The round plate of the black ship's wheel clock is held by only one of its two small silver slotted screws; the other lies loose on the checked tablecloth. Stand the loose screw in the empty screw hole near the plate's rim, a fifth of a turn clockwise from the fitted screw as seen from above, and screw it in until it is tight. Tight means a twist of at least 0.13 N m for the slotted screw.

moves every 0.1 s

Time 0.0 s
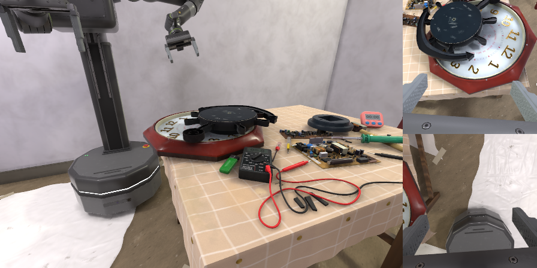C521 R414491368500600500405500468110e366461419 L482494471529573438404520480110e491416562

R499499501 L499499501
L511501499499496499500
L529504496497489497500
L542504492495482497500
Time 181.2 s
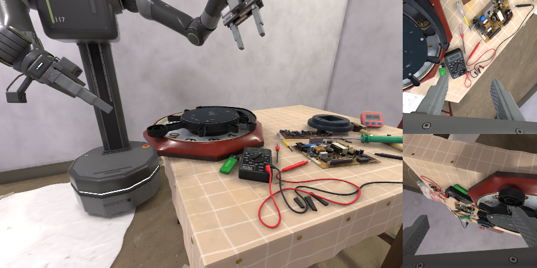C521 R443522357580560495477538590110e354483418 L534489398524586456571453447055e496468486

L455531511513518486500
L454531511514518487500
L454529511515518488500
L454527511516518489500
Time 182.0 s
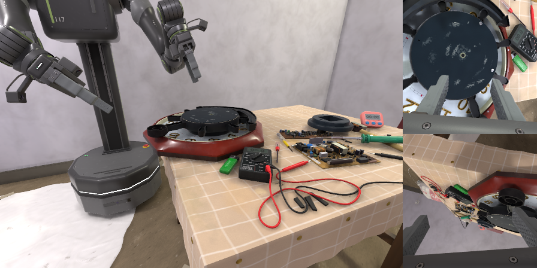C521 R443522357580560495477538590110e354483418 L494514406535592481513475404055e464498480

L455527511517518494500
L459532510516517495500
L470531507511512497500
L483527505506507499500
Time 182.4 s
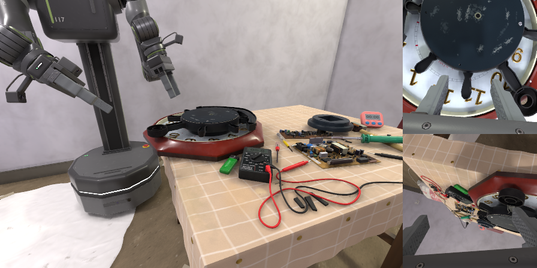C521 R442522357580560495477538590110e354483418 L477527409537593493488497401055e441506478

L492520503
L497513501501501500500
L498506500
hold
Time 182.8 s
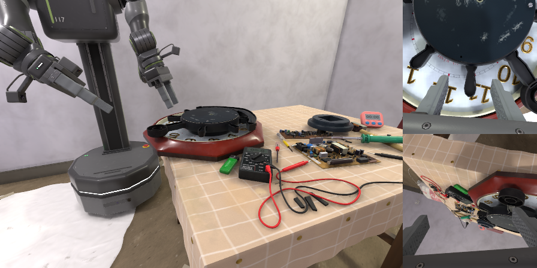C521 R443522357580560495477538590110e354483418 L475534410537593495485500401055e438507480

hold
L500498501
L500499501
L500505500
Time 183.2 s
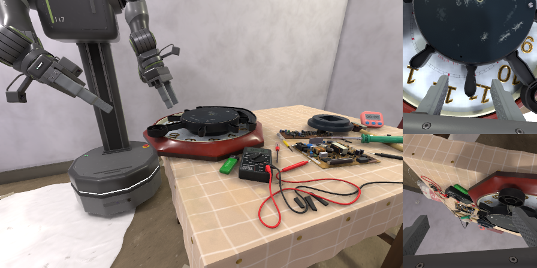C521 R443522357580560495477538590110e354483418 L475534410537593495485500401055e438508480

L499513500
L499520500
L500523500
L500520500
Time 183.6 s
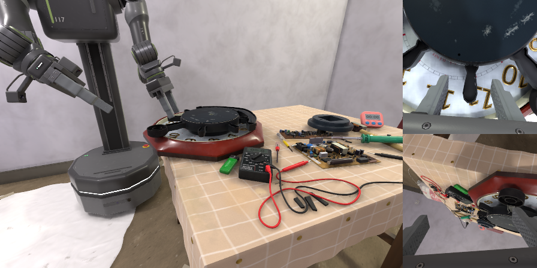C521 R443522357580560495477538590110e354483418 L475544409537593495485500401055e436508481

L499515501
L499509500
L499505500
hold
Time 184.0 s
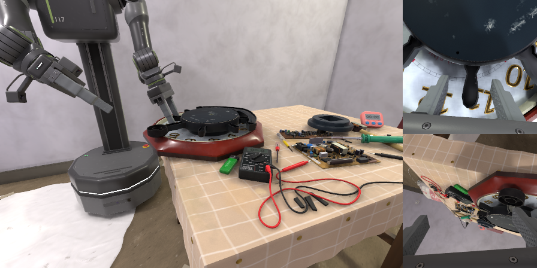C521 R443522357580560495477538590110e354483418 L475548409537593495485500401055e436509482

hold
L499499501500500500494
L499499501
hold
L499499500500500499494
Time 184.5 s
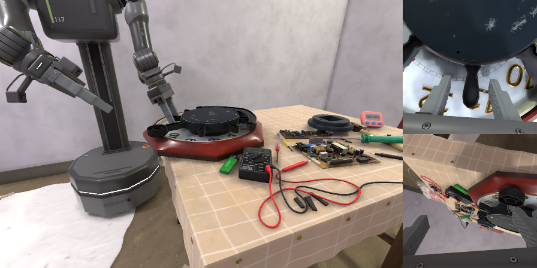C521 R443522357580560495477538590110e354483418 L475548409537593495485500401049e436509482

hold
L499498500500501500494
hold
L499499501500500500494
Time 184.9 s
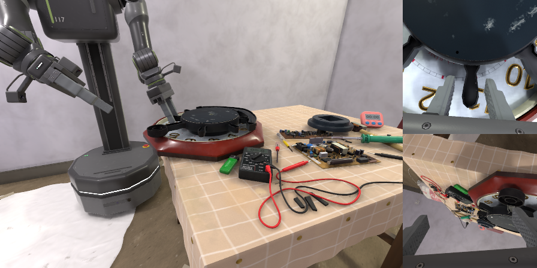C521 R443522357580560495477538590110e354483418 L475548409537593495485500401039e435509482

hold
L499499501500500500494
hold
L500499500499500500494
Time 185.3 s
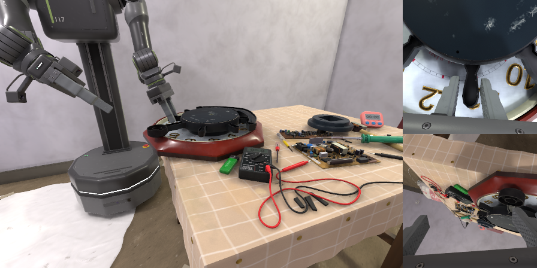C521 R443522357580560495477538590110e354483418 L475548409537593495485500401027e435509482

hold
L499499501500500500494
hold
L499499500500500500494
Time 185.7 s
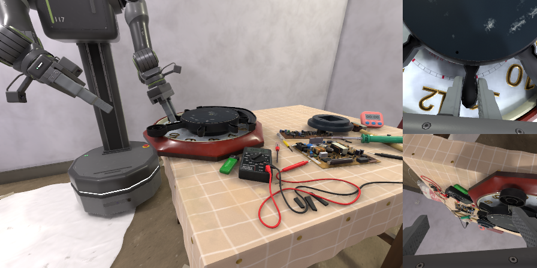C521 R443522357580560495477538590110e354483418 L475548409537593495485500401018e435509482

hold
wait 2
L500499499500499500500
L502499498500498500500
L504499496500496500500
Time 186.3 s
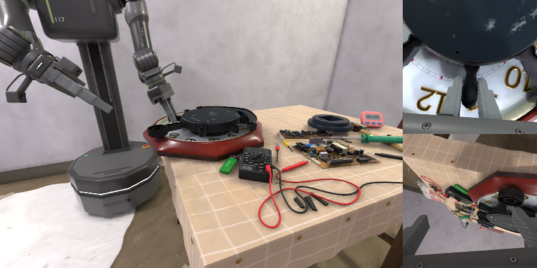C521 R442522357580560495477538590110e354483418 L476548408537593496488500401018e436508481

L507499494500493499500
L508499493500492499500
L508499493500492499500
L509499491500493499500
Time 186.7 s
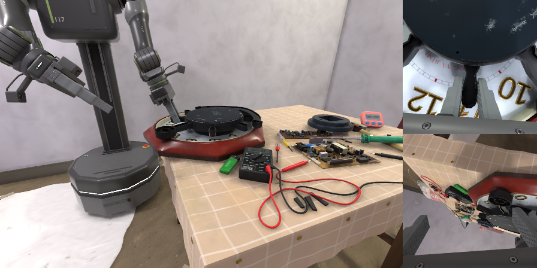C521 R442522357580560495477538590110e354483418 L479548406537593501501500400018e439506476

L511499491500493499500
R499499501 L511499491499493499500
L510499492499492499500
L510499492500493499500
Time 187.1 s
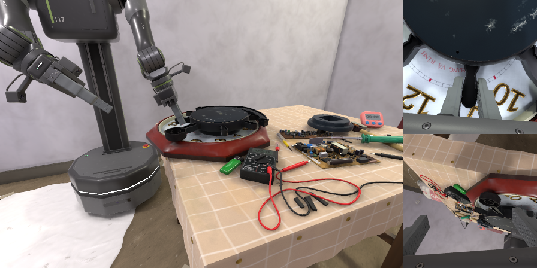C521 R442522357580560495477538590110e354483418 L483548402537593505513500401018e443503470

L511499493500493499500
L510499493500493499500
L509499495500493499500
L507499497500495499500
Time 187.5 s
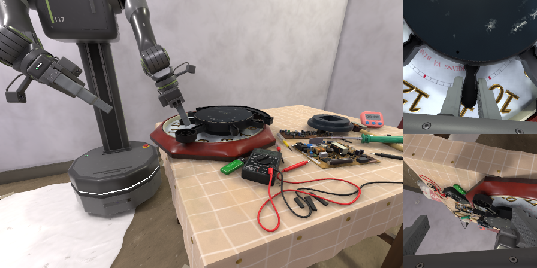C521 R442522357580560495477538590110e354483418 L488548399536593509523500403018e447499465

L504499499500497499532
L502499500
hold
hold
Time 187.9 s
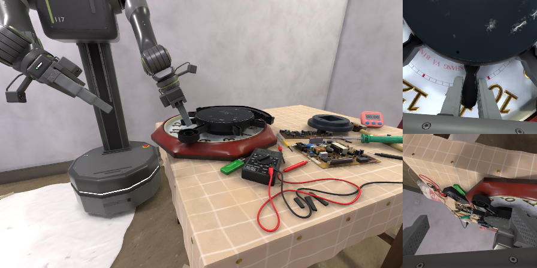C521 R442522357580560495477538590110e354483418 L488548398536593509525500403023e448498464

hold
hold
hold
hold
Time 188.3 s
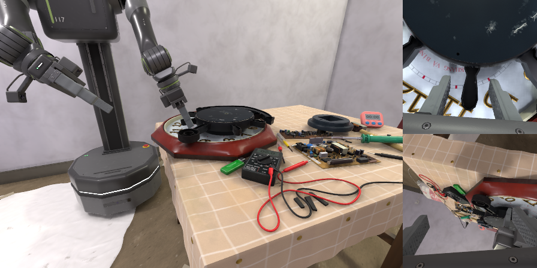C521 R443522357580560495477538590110e354483418 L489548399537593509525500403050e448498464

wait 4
L499499500
hold
hold
hold
L499489500
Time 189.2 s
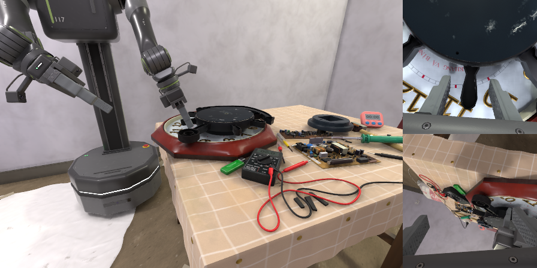C521 R442522357580560495477538590110e354483418 L488547398537593509525500403050e448498464

L499478501499500500500
L499464503497501500500
L499453507495501500500
L499448510491501500500
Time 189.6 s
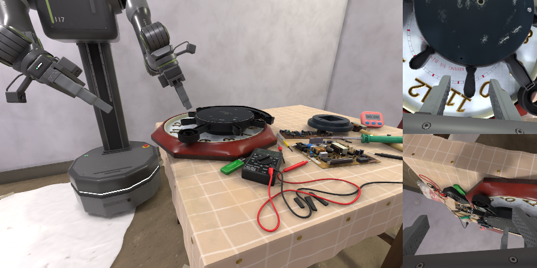C521 R442522357580560495477538590110e354483418 L488530400537593503523494403050e450498466

L499449512488502500540
L500450515486503500540
L499454516485503500540
L499465514487502500540
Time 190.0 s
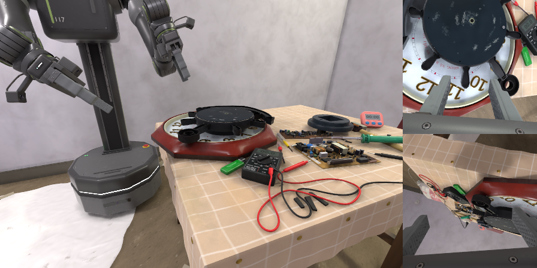C521 R442522357580560495477538590110e354483418 L488510406538591481519472406052e457500476

L499476510490502500540
L499484507493501500540
L499490505496500500536
L499495503498500500500
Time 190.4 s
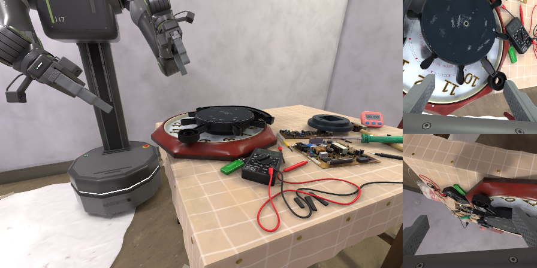C521 R442522357580560495477538590110e354483418 L488504409538588472518464408091e462500482

hold
L499499500
hold
hold
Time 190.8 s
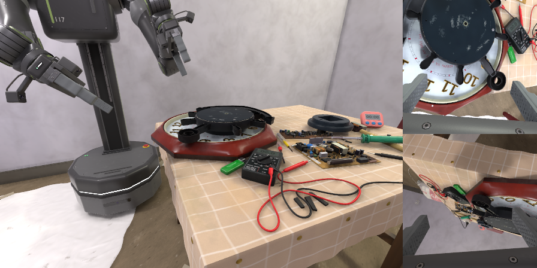C521 R442522357580560495477538590110e354483418 L488504409538588472518464409110e462499482

hold
hold
hold
hold
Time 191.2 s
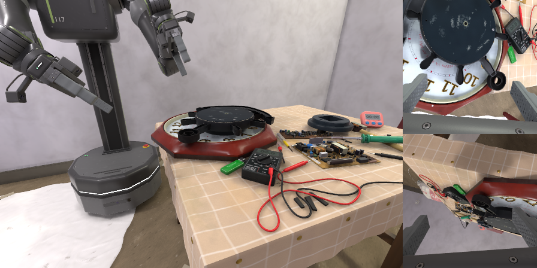C521 R442522357580560495477538590110e354483418 L488504409538588472518464409110e462499482

hold
hold
hold
hold
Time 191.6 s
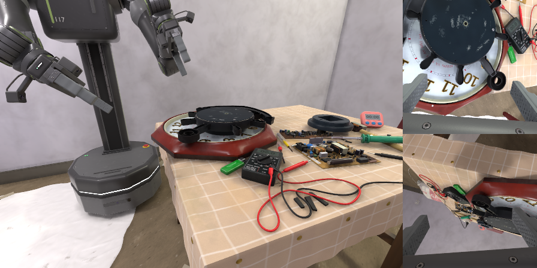C521 R442522357580560495477538590110e354483418 L488504409538588472518464409110e462499482

done
